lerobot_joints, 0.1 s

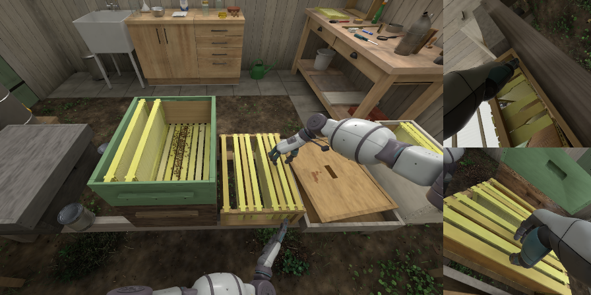R joints 84 46 -81 66 116 -62 -88, 744 -306 695, 0 0 -100, -2 100 0, 39, tips 21 28 153, 30 87 155, 6 88 154. L joints 38 8 -90 73 -82 -67 23, 469 -177 551, 94 33 -3, -33 94 7, 35, tips 72 -128 92, 37 -177 120, 6 -189 126. Torso joints 462. Base. Head 0 49. Camera 203 0 1418, 66 0 -75, 0 -100 0
{"right_j1.pos": 83.6, "right_j2.pos": 46.1, "right_j3.pos": -80.7, "right_j4.pos": 65.7, "right_j5.pos": 115.6, "right_j6.pos": -62.0, "right_j7.pos": -88.2, "right_grip.pos": 33, "right_thumb_x.pos": 21.0, "right_thumb_y.pos": 28.3, "right_thumb_z.pos": 153.3, "right_index_x.pos": 30.2, "right_index_y.pos": 87.1, "right_index_z.pos": 154.8, "right_middle_x.pos": 5.9, "right_middle_y.pos": 87.5, "right_middle_z.pos": 154.4, "left_j1.pos": 38.0, "left_j2.pos": 8.1, "left_j3.pos": -89.9, "left_j4.pos": 73.5, "left_j5.pos": -82.1, "left_j6.pos": -66.8, "left_j7.pos": 22.5, "left_grip.pos": 29, "left_thumb_x.pos": 71.9, "left_thumb_y.pos": -127.9, "left_thumb_z.pos": 91.7, "left_index_x.pos": 37.2, "left_index_y.pos": -177.4, "left_index_z.pos": 119.8, "left_middle_x.pos": 6.1, "left_middle_y.pos": -189.1, "left_middle_z.pos": 126.2, "t1.pos": 462.4, "forward.pos": 0.0, "left.pos": 0.0, "turn_left.pos": 0.0, "pan.pos": 0.0, "tilt.pos": 48.7}

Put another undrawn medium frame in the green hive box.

{"right_j1.pos": 82.5, "right_j2.pos": 44.9, "right_j3.pos": -80.3, "right_j4.pos": 63.7, "right_j5.pos": 115.5, "right_j6.pos": -61.4, "right_j7.pos": -89.0, "right_grip.pos": 32, "right_thumb_x.pos": 20.9, "right_thumb_y.pos": 28.4, "right_thumb_z.pos": 153.3, "right_index_x.pos": 30.0, "right_index_y.pos": 87.4, "right_index_z.pos": 154.7, "right_middle_x.pos": 5.7, "right_middle_y.pos": 87.9, "right_middle_z.pos": 154.4, "left_j1.pos": 38.6, "left_j2.pos": 7.7, "left_j3.pos": -89.4, "left_j4.pos": 72.8, "left_j5.pos": -81.7, "left_j6.pos": -66.1, "left_j7.pos": 22.7, "left_grip.pos": 29, "left_thumb_x.pos": 71.9, "left_thumb_y.pos": -127.9, "left_thumb_z.pos": 91.7, "left_index_x.pos": 37.2, "left_index_y.pos": -177.4, "left_index_z.pos": 119.8, "left_middle_x.pos": 6.2, "left_middle_y.pos": -189.1, "left_middle_z.pos": 126.1, "t1.pos": 462.3, "forward.pos": 0.0, "left.pos": 0.0, "turn_left.pos": 0.0, "pan.pos": 0.0, "tilt.pos": 48.7}
